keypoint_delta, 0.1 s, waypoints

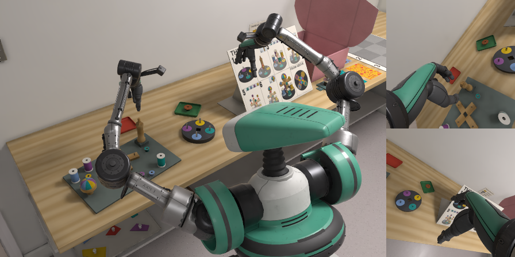R 193 637 1211, 0 100 0, -42 0 91, 96, tips 15 -12 123, 21 106 124, 4 106 125, -13 107 122, -28 104 102. L -210 734 1117, 0 100 -1, 21 -1 -98, 41, tips 15 -19 124, 24 -74 125, 7 -75 125, -10 -40 66, -22 -39 59. Base. Camera 960, 0 61 80, 100 1 0

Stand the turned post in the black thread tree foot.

R500500500 L495547525498500497503499507t500501500i500500500m500500500r500500501l501500501 B501499500
